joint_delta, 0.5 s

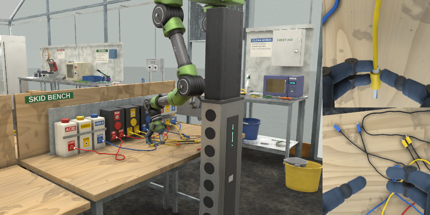R joints 9 -22 123 -43 -104 -114, 258 -329 203, -26 0 -97, 0 100 0, 27, tips 0 -23 129, 12 22 130, -12 21 131. L joints -13 -34 109 2 -105 17, 188 216 65, 18 13 -98, -98 -2 -18, 8, tips 0 13 127, 12 -11 130, -12 -13 131. Torso joints 830. Base. Camera -920 1420 546, 65 -74 -16, -75 -66 0

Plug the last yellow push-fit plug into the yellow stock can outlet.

R500500500500500500501t500499501i500501500m500500500 L581540591218441061492t500487492i500512494m500512493 B500500500
